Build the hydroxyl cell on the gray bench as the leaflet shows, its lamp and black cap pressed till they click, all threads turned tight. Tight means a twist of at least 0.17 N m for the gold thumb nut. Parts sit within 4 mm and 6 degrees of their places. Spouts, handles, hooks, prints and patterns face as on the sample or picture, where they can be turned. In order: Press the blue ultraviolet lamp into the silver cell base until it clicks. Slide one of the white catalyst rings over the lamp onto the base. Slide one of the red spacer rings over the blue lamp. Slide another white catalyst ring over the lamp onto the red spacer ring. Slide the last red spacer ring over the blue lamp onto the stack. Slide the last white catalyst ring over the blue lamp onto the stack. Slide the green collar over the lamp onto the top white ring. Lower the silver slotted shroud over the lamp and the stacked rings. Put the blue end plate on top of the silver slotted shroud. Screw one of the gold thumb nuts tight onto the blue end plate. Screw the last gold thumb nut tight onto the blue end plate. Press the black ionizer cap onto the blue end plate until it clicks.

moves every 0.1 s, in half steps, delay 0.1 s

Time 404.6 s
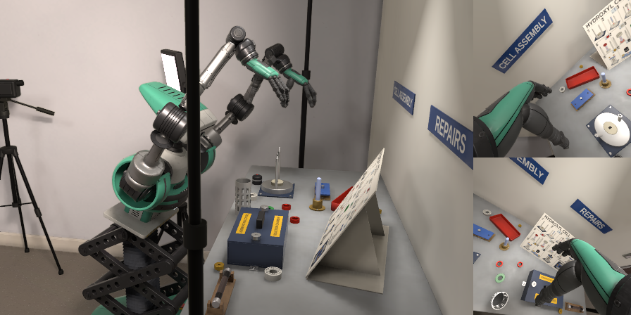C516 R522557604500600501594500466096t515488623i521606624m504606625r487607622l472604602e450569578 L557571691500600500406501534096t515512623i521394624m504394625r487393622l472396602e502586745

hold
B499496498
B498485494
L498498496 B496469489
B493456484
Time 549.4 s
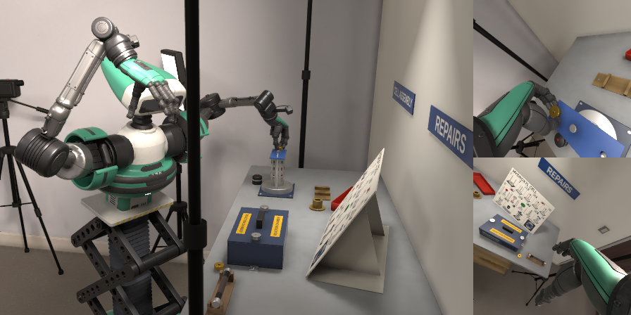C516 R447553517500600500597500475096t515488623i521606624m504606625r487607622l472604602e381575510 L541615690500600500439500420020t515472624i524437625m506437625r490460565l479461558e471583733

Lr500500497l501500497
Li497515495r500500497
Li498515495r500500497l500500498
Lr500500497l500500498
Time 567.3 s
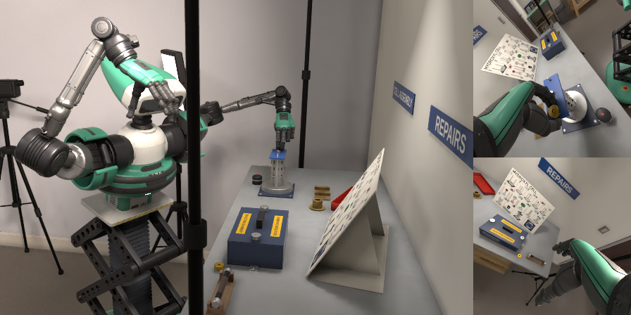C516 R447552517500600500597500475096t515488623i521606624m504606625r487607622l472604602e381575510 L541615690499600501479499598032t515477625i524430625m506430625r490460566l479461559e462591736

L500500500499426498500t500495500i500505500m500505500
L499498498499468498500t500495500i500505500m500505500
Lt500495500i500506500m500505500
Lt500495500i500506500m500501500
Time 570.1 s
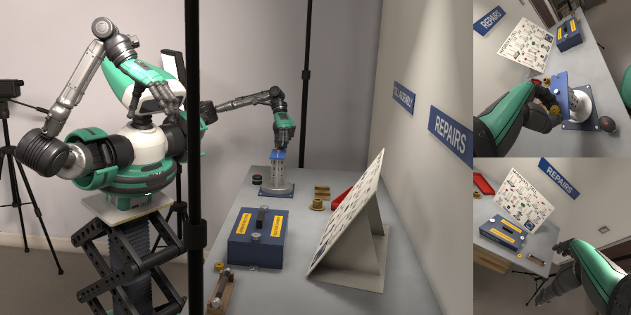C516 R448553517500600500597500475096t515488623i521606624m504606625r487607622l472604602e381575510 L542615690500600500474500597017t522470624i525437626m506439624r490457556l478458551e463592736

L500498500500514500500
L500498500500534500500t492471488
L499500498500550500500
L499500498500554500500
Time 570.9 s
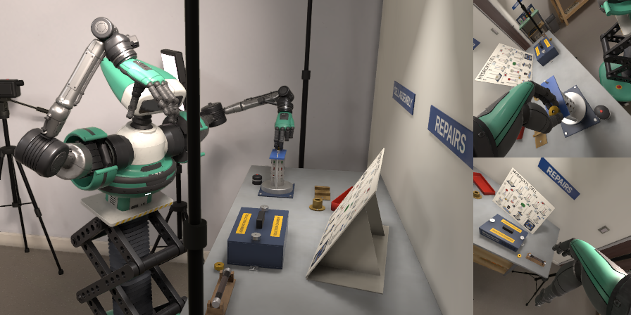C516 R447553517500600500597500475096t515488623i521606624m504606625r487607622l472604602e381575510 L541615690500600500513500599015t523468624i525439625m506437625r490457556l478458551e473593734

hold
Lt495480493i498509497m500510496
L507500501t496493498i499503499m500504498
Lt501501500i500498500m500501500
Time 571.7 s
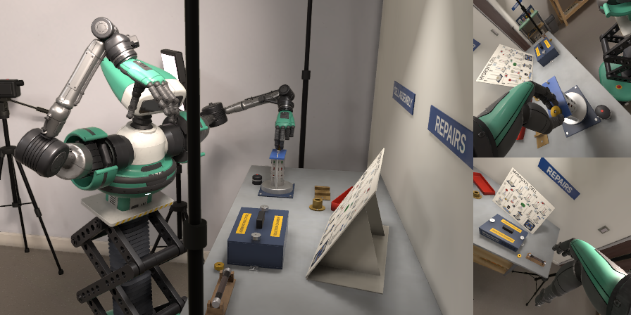C516 R448553517500600500597500475096t515488623i521606624m504606625r487607622l472604602e381575510 L542612689500600500513500599021t523471624i525436625m506434626r490457556l478458551e474593733

L492448446500476500500t496506500i499493500m500495499r501503503
L489452424502466499500t494505500r500502506l501502505
L487458416502462499500t495502500m500498500l501501503
L487462411500462500500t496501500r500500503l501501506
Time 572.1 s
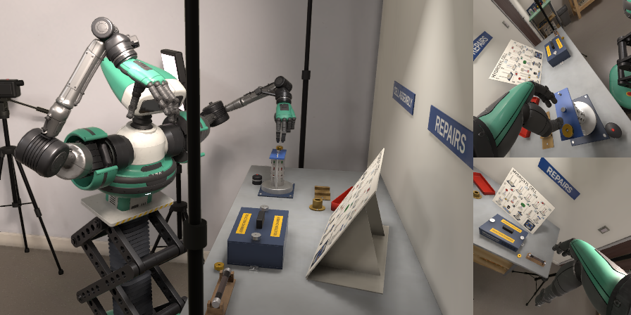C516 R447553517500600500597500475096t515488623i521606624m504606625r487607622l472604602e381575510 L540603678500600501495499600032t518477624i524430625m506429625r490460560l478460554e475592733

L489464410498462501500r500500502
L488464413498462501500r500500502l500501504
L488466417499462498500r500500502l500500502
L491472434499470498500r500500502
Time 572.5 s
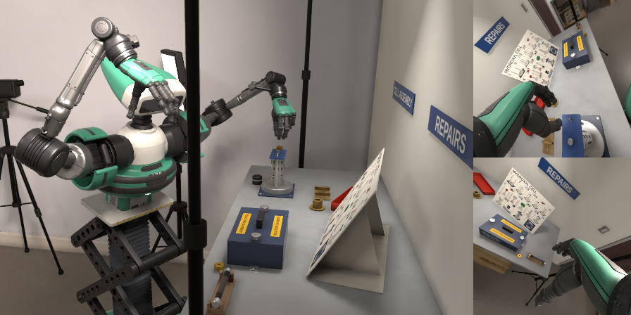C516 R447553517500600500597500475096t515488623i521606624m504606625r487607622l472604602e381575510 L537596660500600501469499595033t515477624i524429625m506429625r490460563l478461559e478589732

L494482454498480501500r500500502
L496490478498488501500
Lr500500501
hold
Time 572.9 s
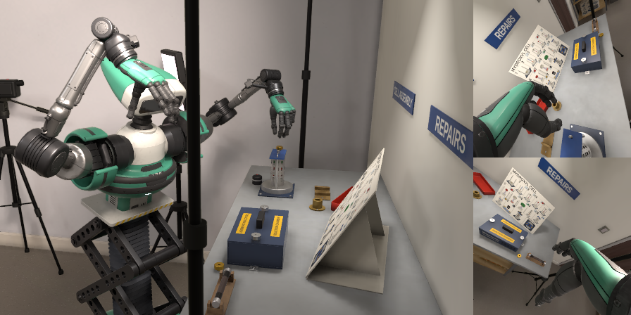C516 R448553517500600500597500475096t515488623i521606624m504606625r487607622l472604602e381575510 L536592652500600500457500590033t515477624i524429625m506429625r490460566l478461560e483588730

L500500500
hold
hold
Ri501500500r500492501l500499501
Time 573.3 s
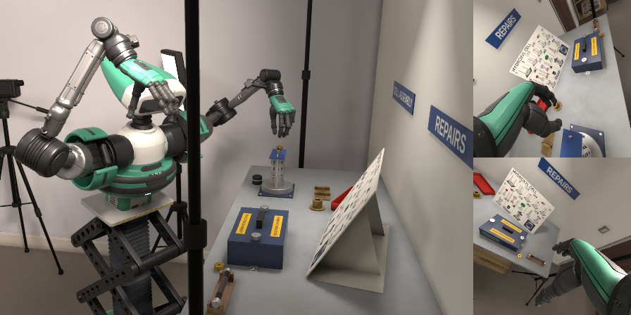C516 R447553517500600500597500475096t515488623i521606624m504606625r487607622l472604602e381575510 L536593652500600500457500590033t515477624i524429625m506429625r490460566l478461560e483588730

Ri502500500m501500500r500462496l502480507
Rm502500500r502437471l505448498
Ri502500500m502500500r502447450l507438471
Rr502475452l505460452
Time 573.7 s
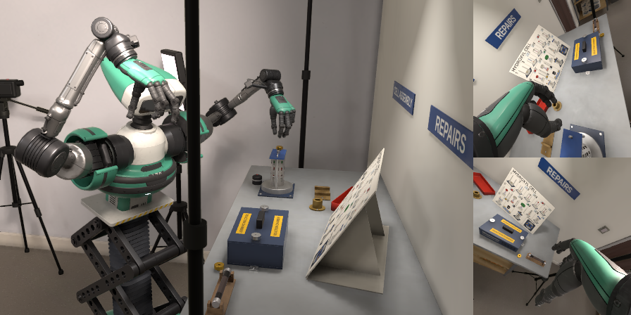C516 R447553517500600500597500475096t515488623i523605624m506606625r489544594l477551599e381575510 L536593652500600500457500590033t515477624i524429625m506429625r490460566l478461560e483588730

Rr501496473l502487464
Rl500500483
hold
R501500502r500500499l500501497
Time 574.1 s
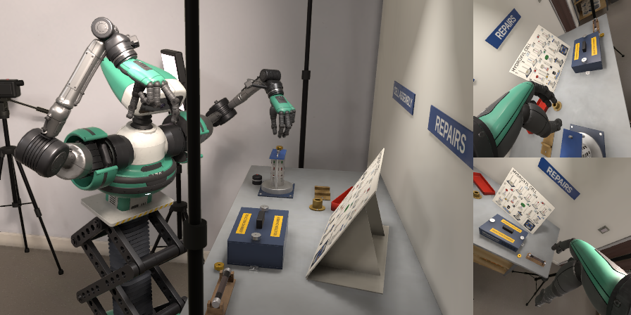C516 R447553517500600500597500475096t515488623i524605624m506606625r490540567l478538562e381575510 L536593652500600500457500590033t515477624i524429625m506429625r490460566l478461560e483588730

R507498510505500496500
R517494523514498491500e498498501
R528488542524496485500e492496502
R537482560535496481500l501500500e490494502
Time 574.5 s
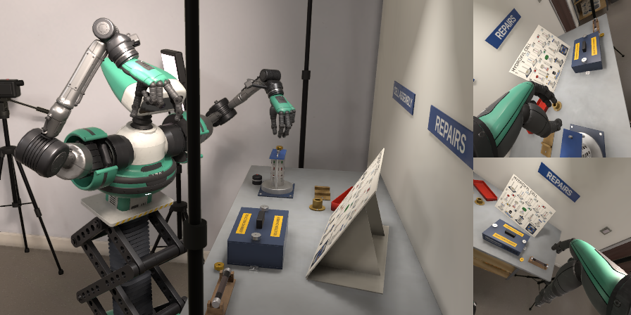C516 R451552521506599509597497476096t515488623i524605624m506606625r490540566l478539560e380575510 L536593652500600500457500590033t515477624i524429625m506429625r490460566l478461560e483588730

R542474580549496477500e486494502
R544462594566496476500e486494502
R541446607582496477500e481496502
R532428611595496482500e481498502
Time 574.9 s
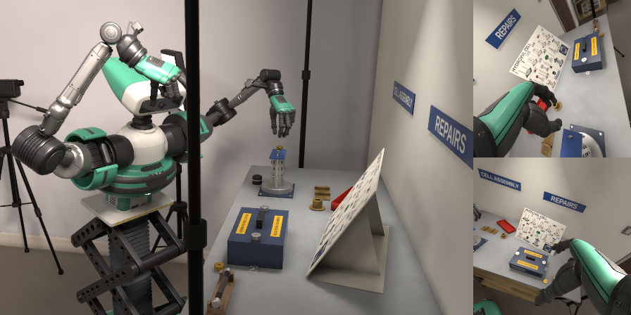C516 R459545538518589542597491476096t515488623i524605624m506606625r490540566l479539560e379574511 L536593652500600500457500590033t515477624i524429625m506429625r490460566l478461560e483588730

R522408604609498489500e481496502
R514388586620500497500e481498502
R507374563629498506500e481498502
R505370529633496515500e479498503
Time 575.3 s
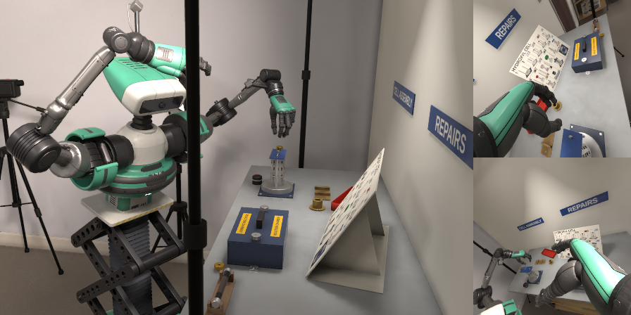C516 R464520561521525595597508476096t515488623i524605624m506606625r490540566l479539560e375572512 L536593652500600500457500590033t515477624i524429625m506429625r490460566l478461560e483588729

R506370493634496521500e479498503
R509382463630496523500e479498503
R513400439622494525500e481500502
R515422424611494525500e483502501
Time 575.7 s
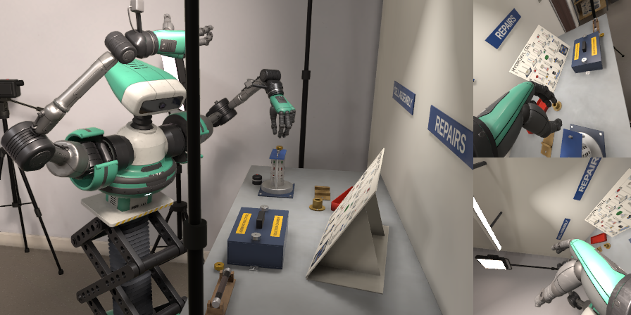C516 R466494555520445581594534500096t515488623i524605624m506606625r490540566l479539560e371572512 L536593652500600500457500590033t515477624i524429625m506429625r490460566l478461560e483588729

R515444420599494522500e485504501
R515464424582494519500e487502501
R512480437561496513500e487502501
R509488458540496510500
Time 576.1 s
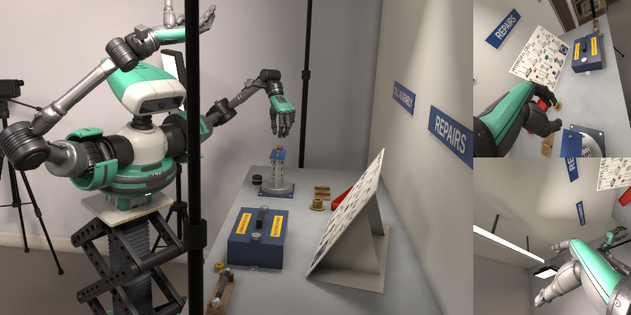C516 R469484538527412539588539526096t515488623i524605624m506606625r490540566l479539560e369572513 L536593652500600500457500590033t515477624i524429625m506429625r490460566l478461560e483588729

R504494480520498504500
R502500495507500501500
R500500500
hold
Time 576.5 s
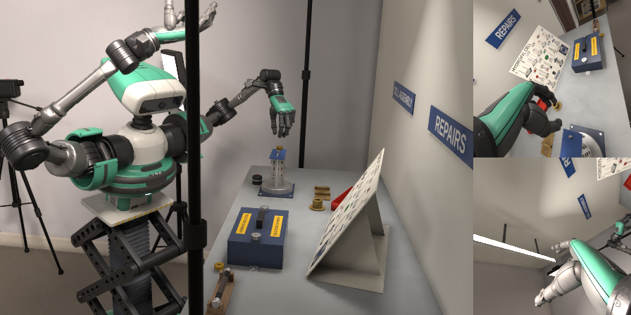C516 R470483536528409531588538530096t515488623i524605624m506606625r490540566l479539560e368572513 L536593652500600500457500590033t515477624i524429625m506429625r490460566l478461560e483588730

hold
R500500500
R507500490510498502500
R524504467533494509500
R547514431564490519500
R572534395594488527500
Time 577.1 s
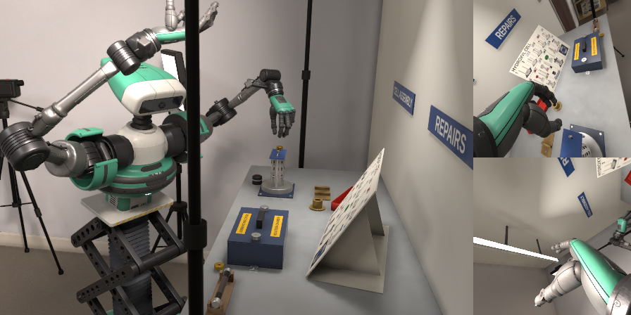C516 R471483533530408523586537535096t515488623i524605624m506606625r490540566l479539560e369572513 L536593652500600500457500590033t515477624i524429625m506429625r490460566l478461560e483588730

R591564369621486532500
R601602358637486533500
R600636365641488533500e540520490
R588656386636494531500e534518493
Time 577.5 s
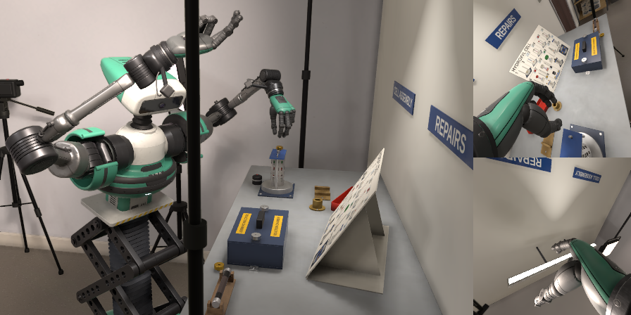C516 R491500502551430449575507566096t515488623i524605624m506606625r490540566l479539560e378576510 L536593652500600500457500590033t515477624i524429625m506429625r490460566l478461560e483588730

R568652415618498526500e531514495
R548628447591502519500e524514495
R525584473557504513500
R509540491527502505500
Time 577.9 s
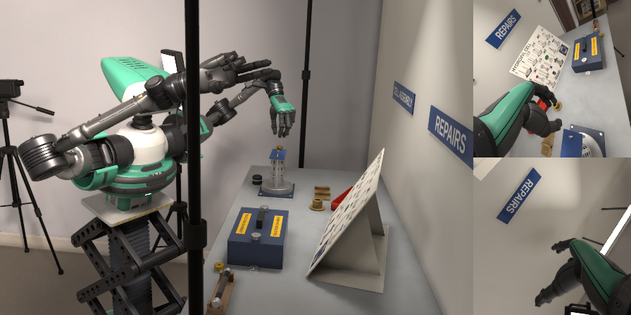C516 R504531485558491419576470558096t515488623i524605624m506606625r490540566l479539560e382579509 L536593652500600500457500590033t515477624i524429625m506429625r490460566l478461560e483588730

R502508499507500501500
hold
hold
hold
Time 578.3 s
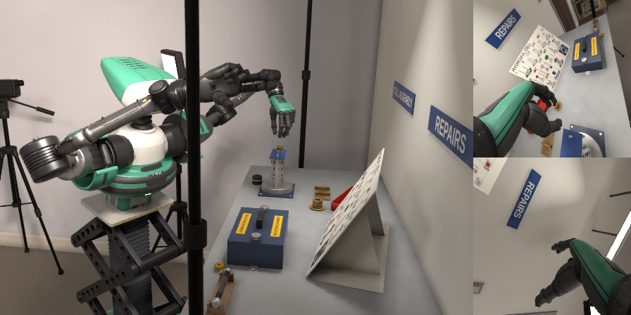C516 R505534484558497418576467555096t515488623i524605624m506606625r490540566l479539560e383579509 L536593652500600500457500590033t515477624i524429625m506429625r490460566l478461560e483588730

R499504498503500501500
R506526493515502504500
R514568482542506509500
R523620474572510517500
R521670475600516524500
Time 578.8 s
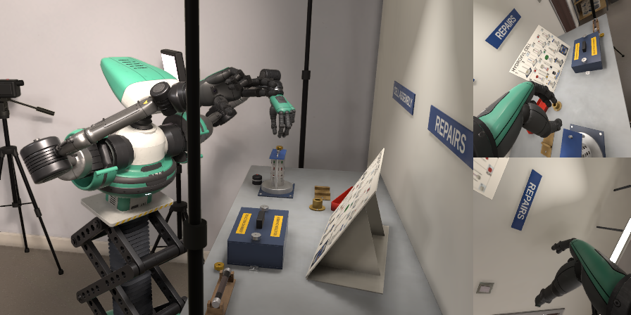C516 R507543482556515418579461547096t515488623i524605624m506606625r490540566l479539560e385581509 L536593652500600500457500590033t515477624i524429625m506429625r490460566l478461560e483588730

R514708491616526532500
R499724516623534537500e531532496
R481714540619542542500e528532498
R466688555605544541500
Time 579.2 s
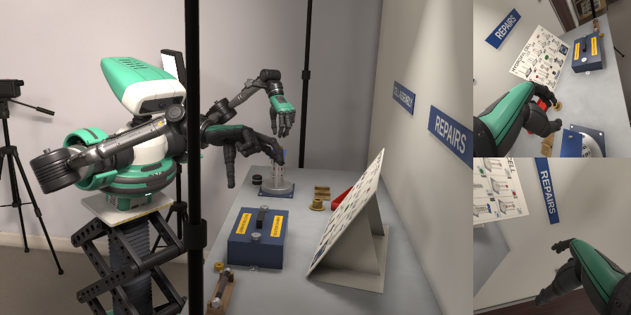C516 R507588483532581451592461495096t515488623i524605624m506606625r490540566l479539560e391588508 L536593652500600500457500590033t515477624i524429625m506429625r490460566l478461560e483588729

R461650558585538540500
R466602549560530534500
R479554530534518521500
R491520513513508509500
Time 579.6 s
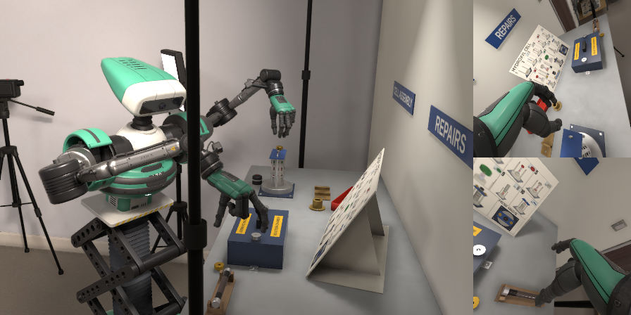C516 R499616496502600497591497460096t515488623i524605624m506606625r490540566l479539560e394593507 L536593652500600500457500590033t515477624i524429625m506429625r490460566l478461560e483589729

hold
hold
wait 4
R500498500
hold
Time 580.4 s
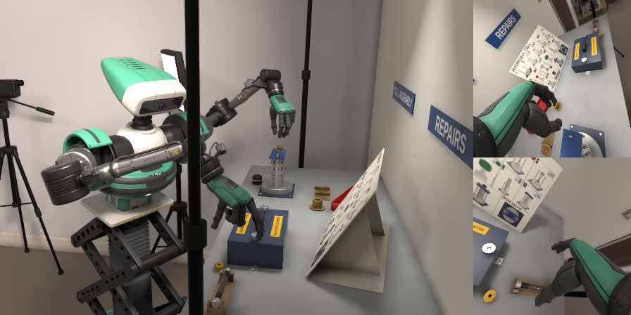C516 R499618497500600500591500458096t515488623i524605624m506606625r490540566l479539560e394593507 L536593652500600500457500590033t515477624i524429625m506429625r490460566l478461560e483589729

hold
R499500503i500498501
R493510512t500506501i500491501m500494500
R485524525t500511501i500486501m500488500
R476542544t500511501i500488500m500488500
R468556559t500512500i500490500m500488500
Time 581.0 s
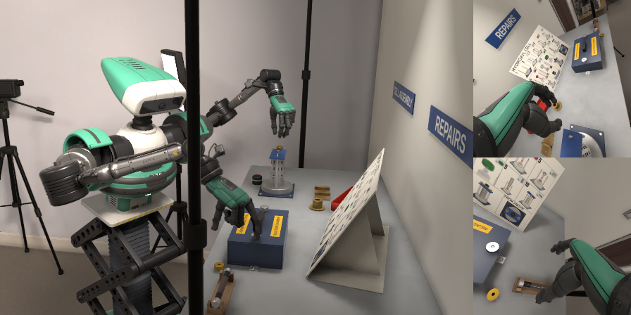C516 R497621500500600499591500458084t515496624i524593626m506598625r490540566l479539560e391594507 L536593652500600500457500590033t515477624i524429625m506429625r490460566l478461560e483589729

R462568571t500512500i500489500m500488500
R461570573503500501500t500512500i500489500m500488500
R464570570t500513500i500489500m500488500
R470568558t500511500i500495500m500489500
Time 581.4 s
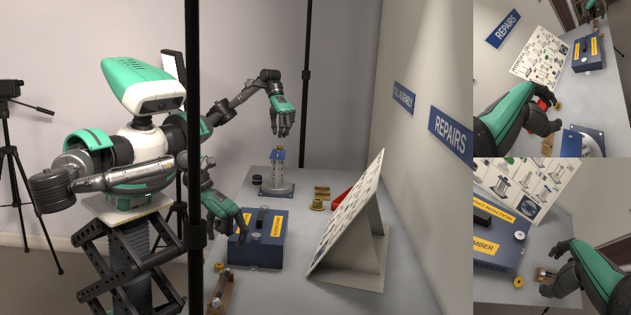C516 R491632512500600499591500458059t515509624i524582626m506584625r490540566l479539560e385598506 L536593652500600500457500590033t515477624i524429625m506429625r490460566l478461560e483589729

R480558538t500504500i500495500m500495500e482514500
R491544518t500502500m500496500
R497522504t500499500i500498500m500499500
Rt500508499i499495499m500495499r500500498l500500499
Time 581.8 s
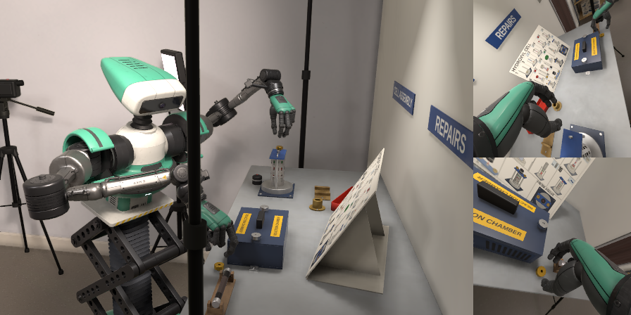C516 R487645521500600500591500458042t515517624i524574626m506574625r490540566l479539560e382602506 L536592652500600500457500590033t515477624i524429625m506429625r490460566l478461560e483588730

Rt500502500i500499500m500499500r500500499
Rt500505499i500497499m500497499
Rt500499500i500502500m500502500r500500501
Ri500502500l500500501
hold
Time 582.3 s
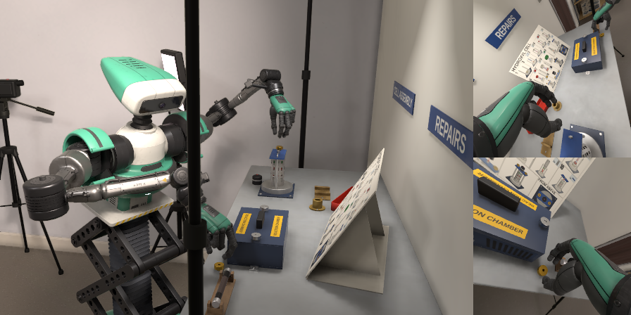C516 R487645520500600500591500458037t515521624i524573625m506573625r490540566l479539560e382602506 L536593652500600500457500590033t515477624i524429625m506429625r490460566l478461560e483588730

hold
R502512499
R504524498
R504534498
R502534499
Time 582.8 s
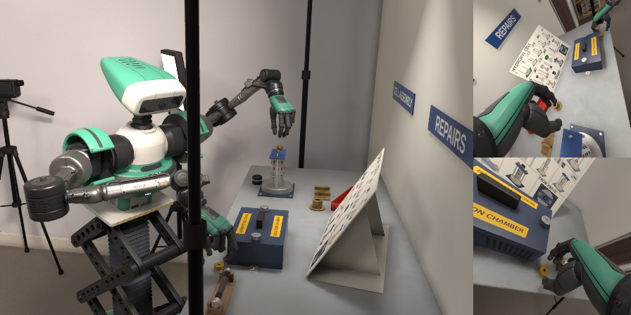C516 R487648520500600500591500458037t515521624i524573625m506574625r490540566l478539560e382604506 L536593652500600500457500590033t515477624i524429625m506429625r490460566l478461560e483588730

R500532500
R500526500t500502500i500498500m500498500
R500514500500498500500t500504500i500496500m500496500
R500506500i500496500
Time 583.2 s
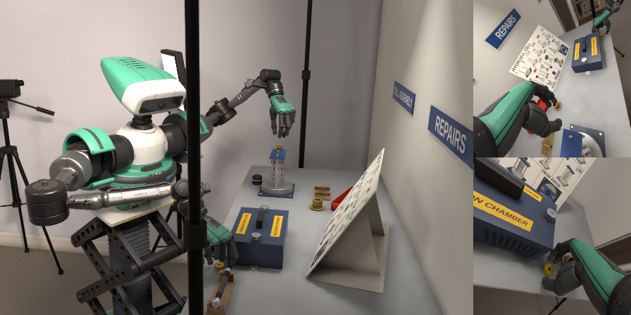C516 R487654520500600500591500458037t515521624i524573625m506573625r490540566l478539560e382606506 L536593652500600500457500590033t515477624i524429625m506429625r490460566l478461560e483588730

Rt500504500i500496500m500496500
Ri500496500m500496500
Rt500503500i500496500m500496500
Rt500503500i500496500m500496500
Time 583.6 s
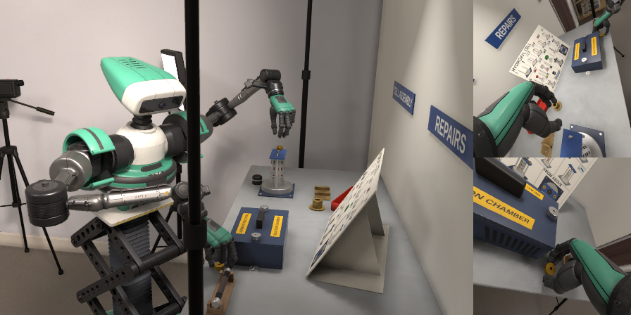C516 R488655520500600500591500459026t515526624i524567625m506567625r490540566l478539560e382606506 L536593652500600500457500590033t515477624i524429625m506429625r490460566l478461560e483588730

Rt500503500i500496500m500496500
Rt500498500i500495500m500496500
Rt500502500i500499500m501500500l500500499
Rt500508498i499499499m500499499r500500498l501500498
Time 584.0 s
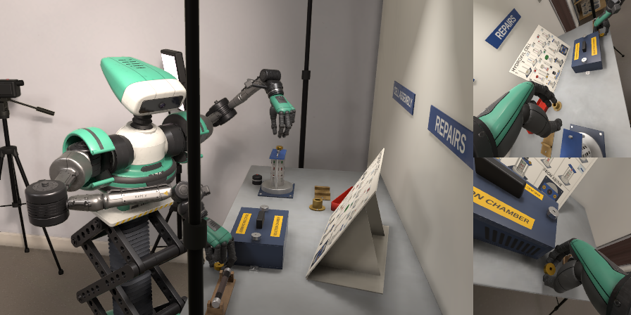C516 R488655520500600500591500459023t515525624i524563626m506564625r490540566l478539560e382606506 L536593652500600500457500590033t515477624i524429625m506429625r490460566l478461560e483588730

Rt501512497i499498499m500498499r500500497l501500497
R500490500r500500497
R500474500i500494498m500495498r500500497l501500497
R500450500r500500497
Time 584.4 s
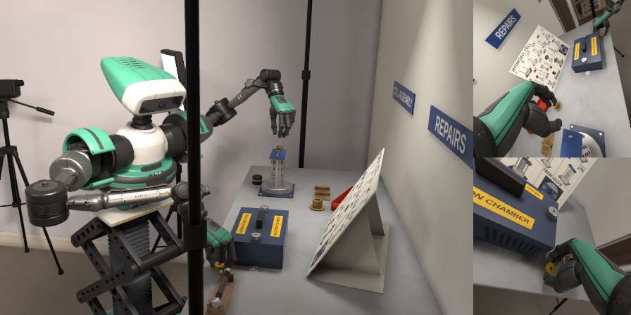C516 R488653520500600500591500459021t516529624i523565626m506565625r490540563l479539557e382605506 L536593652500600500457500590033t515477624i524429625m506429625r490460566l478461560e483588730

R500430500r500500497l500500498e504470498
R500410500i499495499r500500497l500500498
R500398500500502500500
R500396500r500501497l500501498
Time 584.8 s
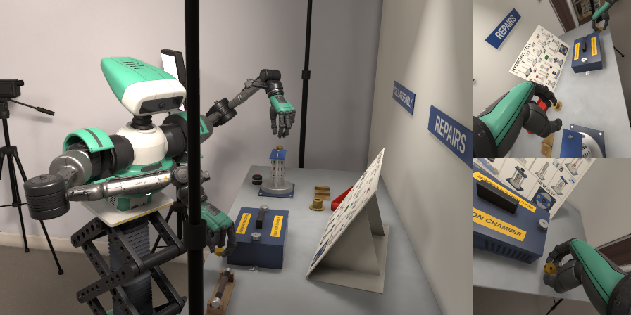C516 R488639520500600500591500459020t516529624i524564625m506564625r490540560l479539554e383599506 L536593652500600500457500590033t515477624i524429625m506429625r490460566l478461560e483588729

R500400500
R500418500
R500438500r500501499l500501498e508472503
R500464500
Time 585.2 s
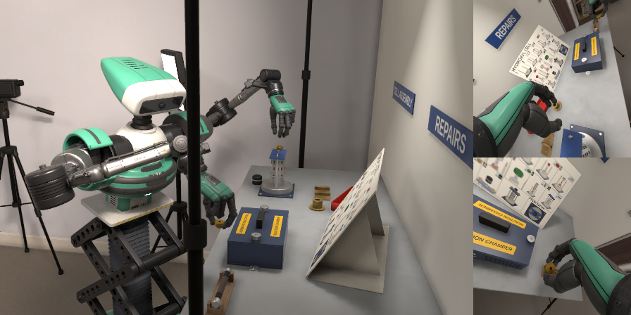C516 R488620520500600500591500458020t516529624i524564625m506564625r490541557l479540552e386593506 L536593652500600500457500590033t515477624i524429625m506429625r490460566l478461560e483588729

hold
Rr499501499l500501500
R500500500
hold
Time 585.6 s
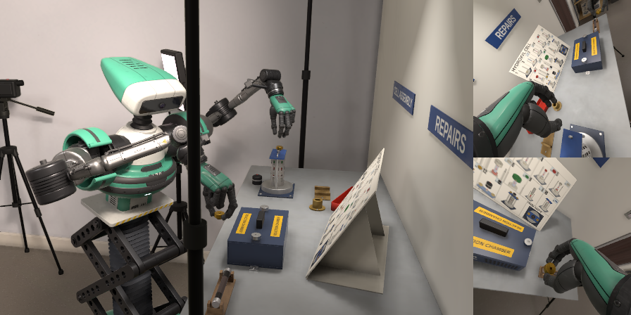C516 R488617520500600500591500458020t516529624i524564625m506564625r490542556l478542551e386592506 L536593652500600500457500590033t515477624i524429625m506429625r490460566l478461560e483588729

hold
B499500506
B498500516
B497500529
B496500540
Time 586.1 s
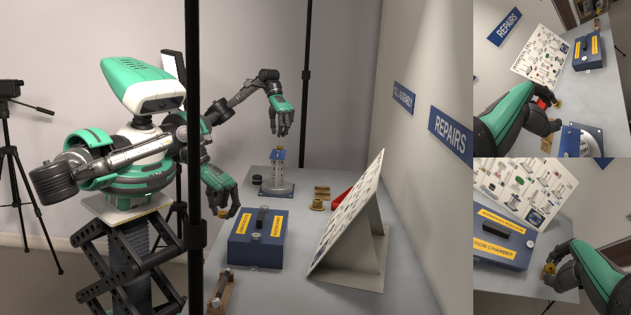C516 R490617522500600501592500461020t516529624i524564625m506564625r490542556l478542551e388592506 L535593656500600500454500589033t515477624i524429625m506429625r490460566l478461560e481588731

B494499551
B493499561
B492499569
B491500575
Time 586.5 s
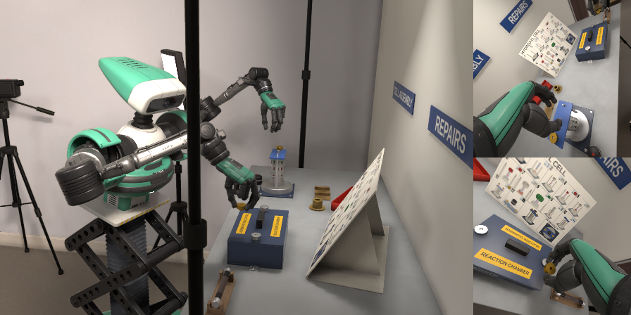C516 R504617538500600501597500475020t516529624i524564625m506564625r490542556l478542551e403592507 L528593677500600500442500581033t515477624i524429625m506429625r490460566l478461560e465588742

B491499580
B491499583
B491499585
B490499583
